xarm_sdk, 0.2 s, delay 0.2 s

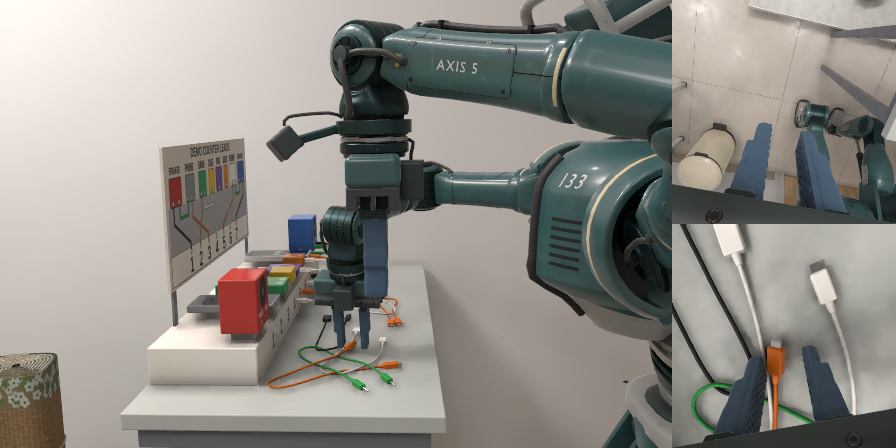R 428 -183 21, -2 -20 -98, -98 18 -1, 30. L 364 330 242, 0 0 -100, 0 -100 0, 22. Base. Camera 336 993 392, 10 -99 -14, -100 -9 -3
right.set_servo_cartesian([428.1, -182.8, 21.0, -179.3, -11.3, -100.6])
right.set_gripper_position(235)
left.set_servo_cartesian([364.0, 329.9, 241.7, 179.9, -0.1, 0.1])
left.set_gripper_position(166)
base.move(0.0, 0.0, 0.0)

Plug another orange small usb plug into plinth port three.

right.set_servo_cartesian([426.2, -183.2, 18.7, -179.8, -11.4, -100.4])
right.set_gripper_position(231)
left.set_servo_cartesian([364.2, 329.6, 241.7, 179.9, -0.1, 0.1])
base.move(0.0, -0.3, 0.0)
